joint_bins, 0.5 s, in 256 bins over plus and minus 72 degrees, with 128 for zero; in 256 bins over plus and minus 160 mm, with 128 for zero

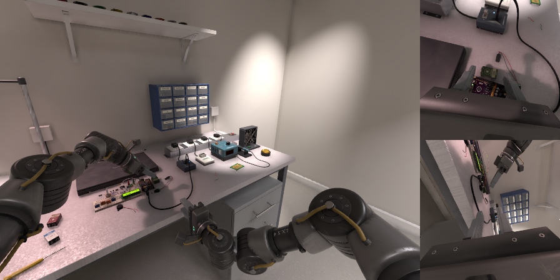R joints 92 -5 -136 84 39 -46 -170, 639 184 788, 71 71 0, 0 0 100, 29. L joints 99 29 -118 28 -37 46 -105, 814 399 810, 55 -44 -71, -66 -75 -5, 62. Torso joints 480. Camera 142 14 1218, 93 14 -33, 15 -99 0

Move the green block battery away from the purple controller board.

128 128 128 128 128 128 128 68 124 124 125 121 133 132 130 144 128
